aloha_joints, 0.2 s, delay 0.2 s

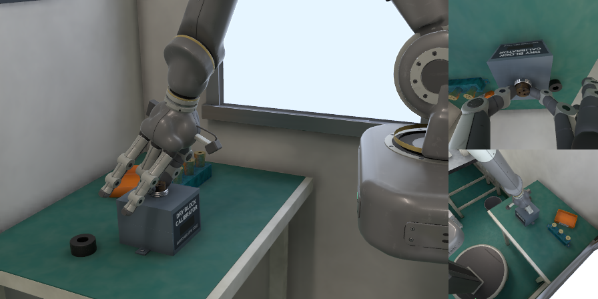R joints 21 27 1 128 -10 4 -82, 541 -179 975, 34 -13 -93, 36 93 0, 22, tips 0 -25 175, 30 116 165, 0 21 177, -30 114 166. Torso joints 861. Camera 185 715 1377, 23 -91 -33, -97 -24 -2
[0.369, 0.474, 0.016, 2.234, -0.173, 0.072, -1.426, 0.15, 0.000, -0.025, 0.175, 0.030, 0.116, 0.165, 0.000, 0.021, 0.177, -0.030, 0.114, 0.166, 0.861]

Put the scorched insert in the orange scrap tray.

[0.369, 0.462, 0.017, 2.236, -0.177, 0.083, -1.429, 0.05, 0.000, 0.002, 0.163, 0.030, 0.105, 0.172, 0.000, -0.019, 0.156, -0.030, 0.102, 0.173, 0.861]
